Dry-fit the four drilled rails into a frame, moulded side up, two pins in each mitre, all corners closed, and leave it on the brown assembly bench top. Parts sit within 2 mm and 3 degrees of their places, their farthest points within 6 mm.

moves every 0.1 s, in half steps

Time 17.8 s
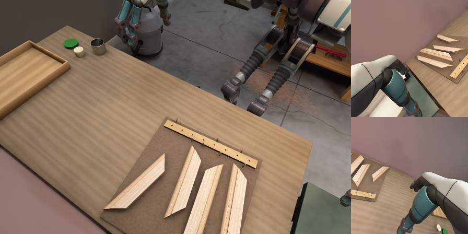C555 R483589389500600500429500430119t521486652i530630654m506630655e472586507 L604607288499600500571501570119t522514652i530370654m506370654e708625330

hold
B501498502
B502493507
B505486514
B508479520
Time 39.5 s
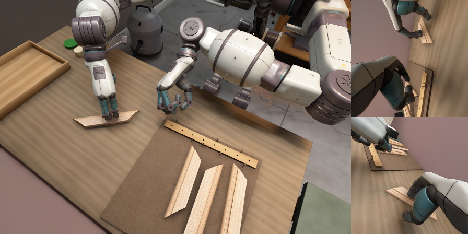C555 R449650365500600496519496402052t521522653i530594654m505594654e435621503 L507639352531570436583512554004t524459633i527424636m509446593e611606342

R500524500
R500538500
R498550501
R498552501m500501501
Ri500502501 L495504496
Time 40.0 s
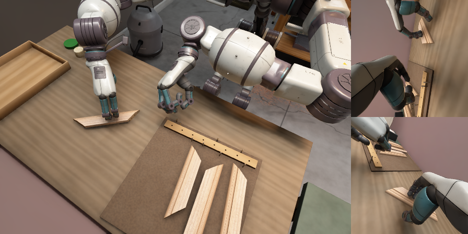C555 R449651365501600491519491402051t521522653i530593653m505593654e435623505 L507638353531570436583512554004t524459633i527424636m509446593e611606342

Ri500502502
R498550501m501502502
hold
Ri500503502
Rm501502501
hold
Rm500502501
Ri501504501m500502501
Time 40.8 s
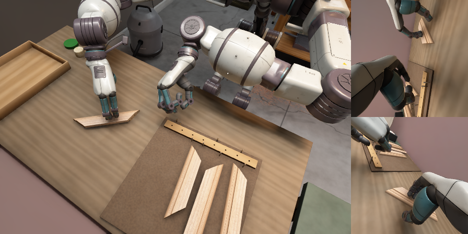C555 R449651365502599490519490402051t521522653i529593655m506594654e435623506 L507638353531570436583512554004t524459633i527424636m509446593e611606342

hold
Le500470500
Rm499502501 Le500440500
Le499424503
Ri501505501 Le499430503
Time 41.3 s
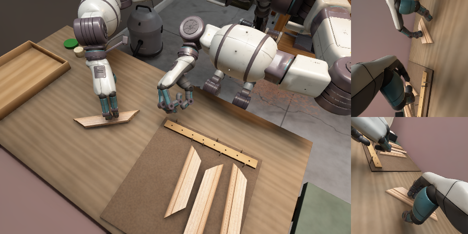C555 R449651365502600490519490402052t521522653i530593654m506594654e435623506 L507638353531570436583513554004t524459633i527424636m509446593e611596342

Re501504486 Le497426506
Le497426511
Re503500485 Le496422514
Ri501505502 Le495426516
Re500512484 L497508495e493432517
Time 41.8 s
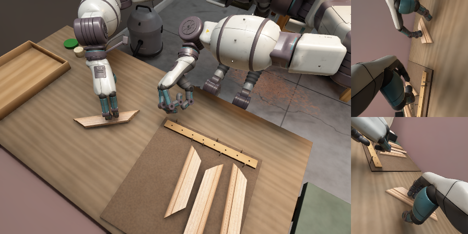C555 R449651365502599490519490402052t521522653i530594654m506595654e434624506 L507639353531570436583513554004t524459633i527424636m509446593e609577345

Rm499501502 Le495426521
Le491424525
Le488434527
Ri501506501 Le489440526
Rm500501501 L494504494
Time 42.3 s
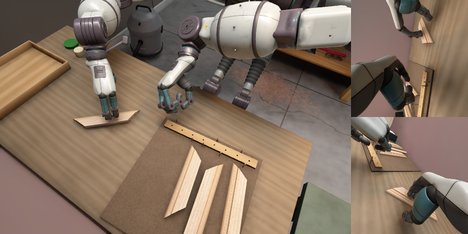C555 R449651365501599490519490402052t521522653i530593655m505595655e435623506 L507638353531570436584512554004t524459633i527424636m509446593e607558352

hold
Ri501506501
L496506493500498500500
hold
Ri501507501
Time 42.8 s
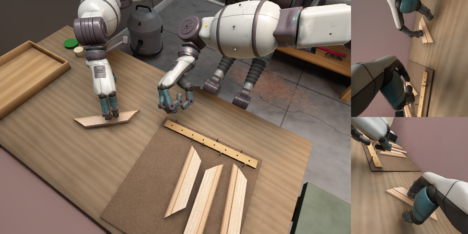C555 R449651365501599490519490402052t521522653i530594655m506595655e435623506 L507638353531570436583513554004t524459633i527424636m509446593e606557352

Rm500500501
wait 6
Ri501508500m500499500
hold
Ri501508501
hold
hold
hold
hold
Rm500499502 L493508492
Ri501508502 L493510492
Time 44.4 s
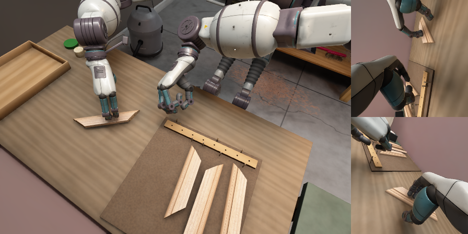C555 R449651365501600490519490402052t521522653i530594654m506595654e435623506 L507638352531570436583513554004t524459633i527424636m509446593e606558352

L493510492
Rm500498501 L494506494
hold
hold
L494520494
L493538495e487512501
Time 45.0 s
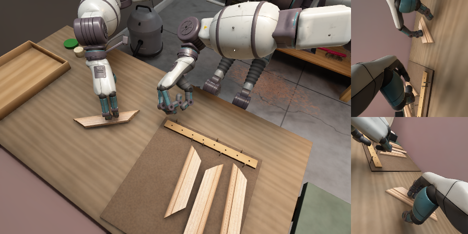C555 R449651365501600490519490402052t521522653i530594654m506595654e435623506 L507639352531570436583513554004t524459633i527424636m509446593e606558352

L491554496
Ri501509501 L490560499
L492556498
L494546497e486518499
Ri500510502m501498501 L494532497e489508501
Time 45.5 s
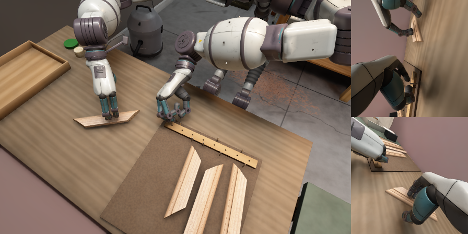C555 R449651365501600490519490402052t521522653i530593654m506595654e435623506 L506652353531570436583513554004t524459633i527424636m509446593e601565351

L494520497e496510497
L495512496e501506497
hold
Rm500497500
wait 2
Rm500497500 Lt500496500i500504500
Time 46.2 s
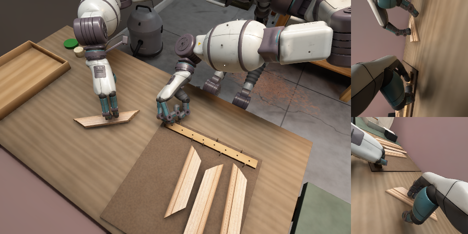C555 R449651365502599490519490402052t521522653i530594655m506595655e435623506 L506654353531570436583513554004t524459633i527424636m509446593e600566351

L496506493t500494500i500505500
Ri501510500 Li500505500
Lt500496500i501505500
Lt500497500i501505500
Lt500497500i501505500
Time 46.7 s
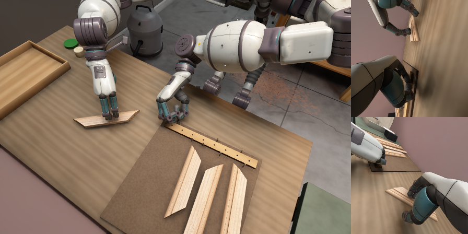C555 R449651365501600490519490402052t521522653i530594654m506594654e435623506 L506654353531570436583513554000t524453633i528431636m509446593e601566351

Rm500497501 Lt500501499i500501499
Lt500499498i500502498m500500497
Ri501511502 Lt500499499i500501498m500501496
Lt500498499i500502499
Lm500500496
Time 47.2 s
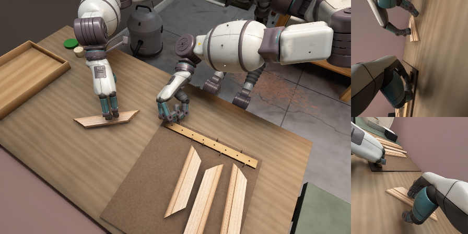C555 R449651365501600490519490402052t521522653i530594654m506594654e435623506 L506654353531570436583513554000t524453633i528432635m509446590e600566351

L495504496t501497499i501503499
L495500496m500500496
L495494496m500500496
L494488494
Rm499496500 L494480494m500499497
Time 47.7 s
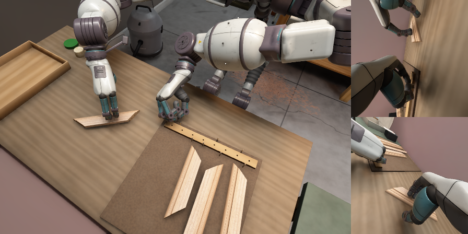C555 R449651365501600490519490402052t521522653i530594655m506595655e435623506 L506651353531570436583513554000t524453633i528433635m509446584e601565351

L497474495
L497472495e513478502
L495474496e509478504
L494482494e506484503
Le502490504
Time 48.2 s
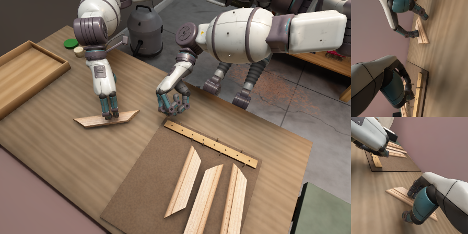C555 R449651365501600490519490402052t521522653i530594655m505594654e435623506 L506643353531570436583513554000t524453633i528433635m509445582e604560352

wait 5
Rm501497500
hold
hold
Ri501511501m500498501 L488504495508498507500
L481504494518494515500
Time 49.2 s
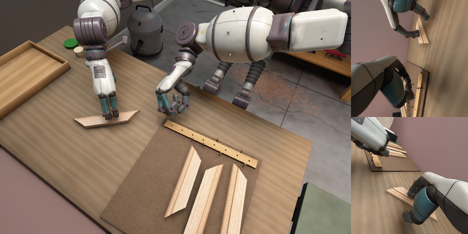C555 R449651365502599490519490402052t521522653i530594655m506594654e435623506 L505643353530572437582513555000t524453633i528433635m509445582e604560352

Ri501511501 L475504491526490522500
L469504490532486530500
L463504491540484535500t501497499i500503499m500499499e542542472
L460506490544482539500t501496498i500504498m500499498e542550472
L459506488546480543500t501495498m500499498e546556472
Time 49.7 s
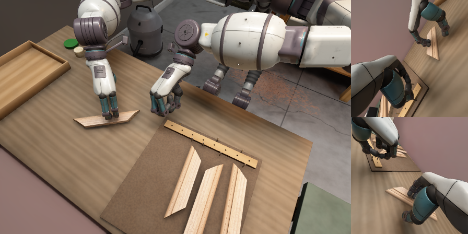C555 R449651365501600490519490402052t521522653i530594655m506594654e435623506 L497644353513593466570516570000t524453633i528433635m509444581e613570346

Re502508483 L460508490546480543500t501494498i501505498m500500498e547562474
Re502508483 L460510490545482544500t501494497i501505497e546568475
L460510490545482544500t501493497i501506497e543570479
L463514491546480543500e542574481
L461514492546480543500i501507497e540576485
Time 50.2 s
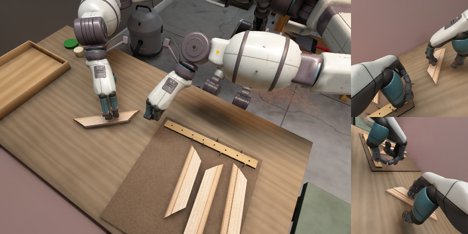C555 R449651365501599490519490402052t521522653i530594655m506594654e434623506 L487644354481598501553509584000t524452632i528433635m509445579e623588340

L461518492544482542500e537576489
Ri500511501 L463532495538484536500e526580493
L464550501528490526500e508574498
Rm500499500 L467564507516494516500e492560502
L473566508
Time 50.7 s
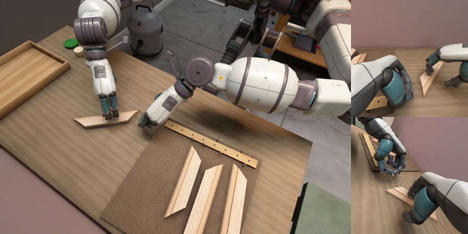C555 R449651365501600490519490402052t521522653i530594654m506594654e435623506 L477652355450582526540495592000t524452633i528434636m509445579e627606339

L479558507t501494497i501505497
Rm500499501 L486542503t501497498i500503498
L490528499t501497499
Lm500500501
Rm501499501 L495510496
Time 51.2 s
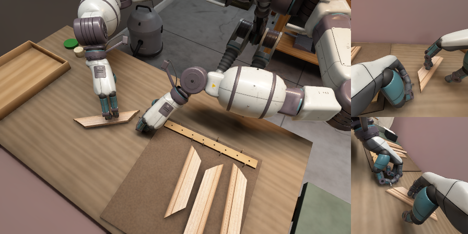C555 R449651365501600490519490402052t521522653i530595654m506594654e435623506 L474660357449582527540495592000t524453633i528433635m509445579e625612340

Li500503499
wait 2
Lt501495498i501504498
Li501505498m500500499
Lt501494497i501506497
Ri501510501 Lt501493497
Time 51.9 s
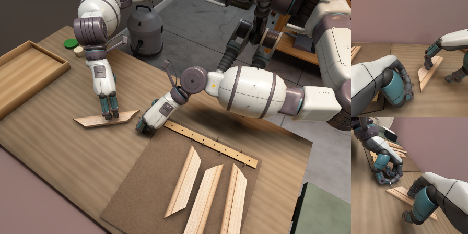C555 R449651365501600490519490402052t521522653i530595654m506594654e435623506 L474660357449582526540495592000t524452633i528433635m509445579e625612340

Li501507497
L494508497
Ri500509502 L485506501504500503500
L475504505506500506500e488506502
L479504503t501494497i501505497
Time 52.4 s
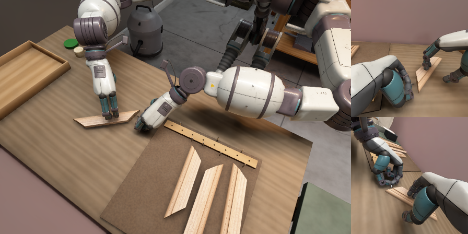C555 R449651365501600490519490402052t521522653i530594655m506594655e435623506 L472660358447580528540494592000t524452633i528434636m509445579e623613340

Rm500499501 Lt501496498i500503498
Lt501497499
Lm500500501
hold
hold
Ri500510501
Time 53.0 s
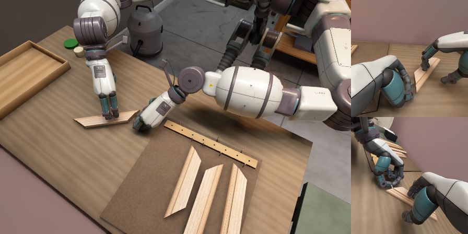C555 R449651365501599490519490402052t521522653i530594655m506594655e435623506 L471659359446580528540494592000t524452633i527433636m509445580e623613340

hold
hold
Ri500509500 L494508494
L493510492
L495510491
Rm500500501 L496508493
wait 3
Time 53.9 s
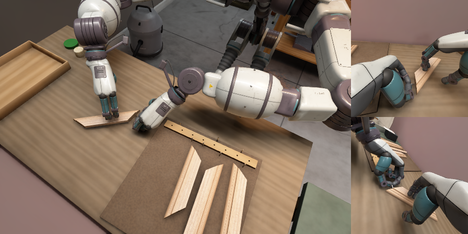C555 R449651365501600490519490402052t521522653i530595654m506594654e435623506 L471660358446580528540494592000t524452633i527433636m509445580e623613340

hold
Rm500500501
Rm500501501
hold
Ri501509502
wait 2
L494506497
Rm500500501 L492506498
Ri501508501 L492506498
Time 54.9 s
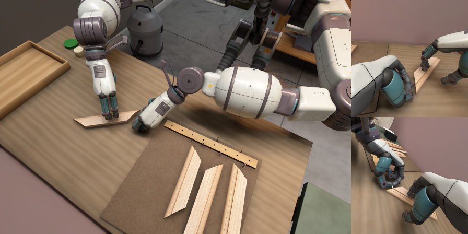C555 R449651366502600490519490402053t521522653i530595655m506594654e435623506 L470660359446580528540494592000t524453633i527433636m509445580e622613340

L492508498
L492508498
L492506498
L492506498
Lt501496498m500500501
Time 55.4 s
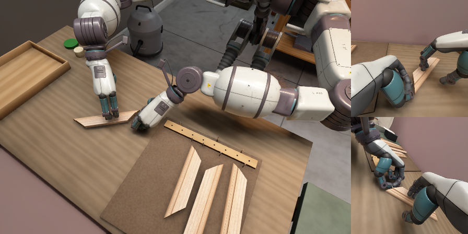C555 R449651365501600490519490402052t521522653i530594655m506594654e435623506 L469660359446579528540494592000t524452633i528433636m509445580e621613340

Li501504498m501500500
Lt501495498i501505498m500500499
Lt502494497i501505497
Rm500501502 Lt502493497i501506497
Li501507496
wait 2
Ri501508502 L496508493i501506497
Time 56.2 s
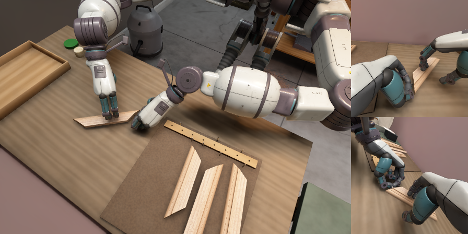C555 R449651365501600490519490402052t521522653i530594655m506594654e435623506 L469660359446579528540494592000t524452633i528434635m509445579e621613340

L498508492
Lt502494497i501505498
Lt501496498i500503499m500499499
Rm499501501 Lt501497499i500502499m500499500
Ri501508501 Lm500500501
Ri501508500
hold
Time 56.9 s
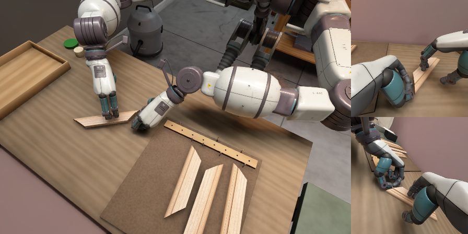C555 R449651365501599490519490402052t521522653i530594655m506594655e435623506 L470660359446580528540494592000t525452633i527433636m509444580e622613340

hold
Ri501507501m500502501
hold
L498506492
L501506490
Lt501496498i501503498m500500501
Li501504498
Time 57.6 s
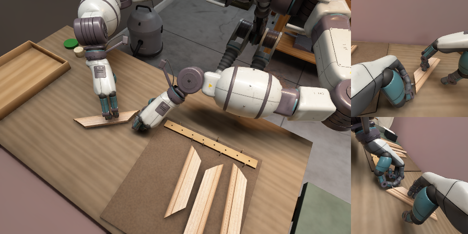C555 R449651365501600490519490402053t521522653i530595654m506594654e434623506 L470660359446580528540495592000t525452633i528433635m509444580e622613340

Lt500495497m500500499
Lt500494497i500505498
Lt500493496
Lt500492496i501506497
Ri501506501
Lt501492496
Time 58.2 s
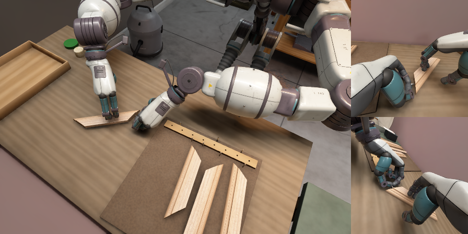C555 R449651365501600490519490402053t521522653i530595654m506594654e435623506 L470660359446580528540495592000t525452633i528435635m509444579e622613340

hold
Ri501506502
hold
Ri501505502 L498510492499500498500
L500510491498500496500t501495498i501503499
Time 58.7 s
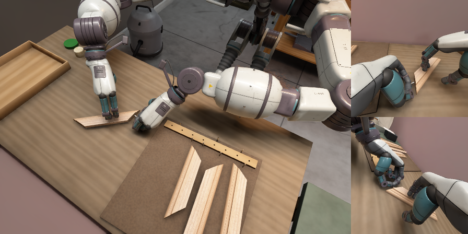C555 R449651365502600490519490402052t521522653i530594655m506594654e435623506 L470660358446580528540495592000t525451633i528435635m509444579e622613340

Lt500497499i500501500
L496508493501500497500
Lt500497498i500502499m500500501
Ri501506501 Lt500496498
Li501504498
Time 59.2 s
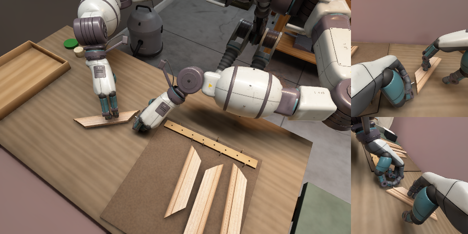C555 R449651365502599490519490402052t521522653i530594655m506594655e435623506 L471660358448581527540495592000t525451633i528434636m509444579e622612340

Rm499502501 Lt501494497m500500499
Li501505497
Lt501493496i501506497
hold
Ri501505500
hold
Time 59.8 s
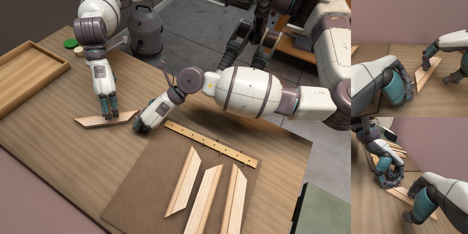C555 R449651365502599490519490402052t521522653i530594655m505595654e435623506 L471660358448581527540495592000t525451633i528434635m509444579e622612340

L497508495
L501508493
Rm500502502
hold
Ri501505502
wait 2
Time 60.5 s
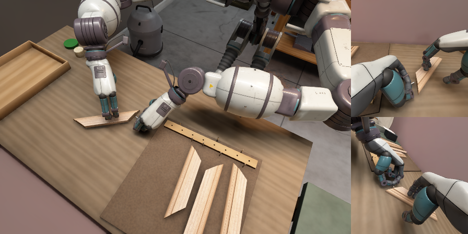C555 R449651365501600490519490402052t521522653i530594655m505594654e435623506 L471660357448581527540495592000t525451633i528434635m509444579e623613340

hold
Ri500505501 L494510497
Rm501502502
L492510498
hold
L492510498
L492510498
L490510499
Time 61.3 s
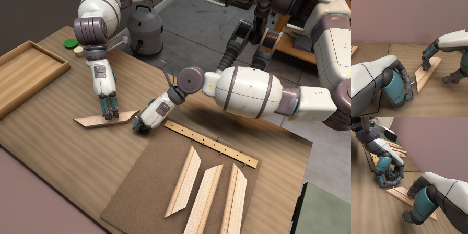C555 R449651365501600490519490402052t521522653i530594655m506594654e435623506 L471660358448581527540495592000t525451633i528434635m509444579e622613340

hold
hold
hold
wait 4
L497510495e500494500
L499510494
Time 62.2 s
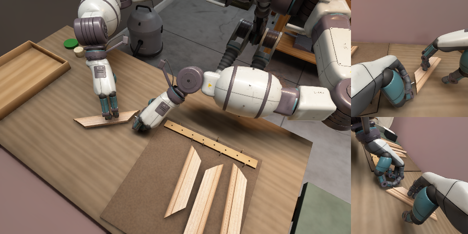C555 R449651365501600490519490402052t521522653i530594655m506594654e435623506 L471660358448581527540495592000t525451633i528434635m509444579e622612340

hold
L498510492
hold
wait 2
L496506493497502490500t501488493i502510494m500500501
L498502492494506481500t501484491i503513492
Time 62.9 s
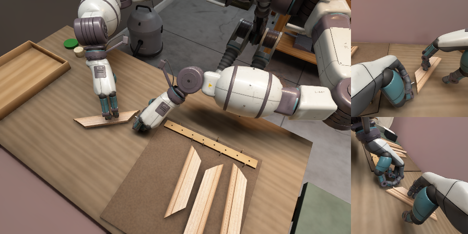C555 R449651365501600490519490402052t521522653i530594655m506594654e435623506 L471660358450582527540495591000t525451633i528434635m509444579e621611340

L496498493491510471500t501486492i502512493
Ri499505502 L498494492487514464500t501487493i502511494m500500499e448432510
Rm501502502 L496492493484516459500t501490494i502509495
Ri499505501 L498492492483516457500t501488493i502511494
L496498493486514462500t501487492i502512493
